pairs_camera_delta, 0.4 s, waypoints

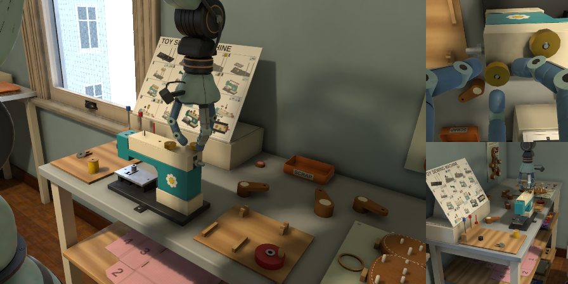R -38 -4 719, -5 92 38, -37 -37 85, 35, tips 0 -26 147, 22 13 146, -22 13 147. Base. Camera 435, 5 -93 -37

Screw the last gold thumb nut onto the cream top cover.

position x=+0 y=+0 z=+0 rotation rx=+2.7 ry=-47.5 rz=-19.4 grip=+1 index index_x=+0 index_y=+0 index_z=+0 middle middle_x=+0 middle_y=+0 middle_z=+0 | base forward=+0 left=+1 turn_left=+0.0
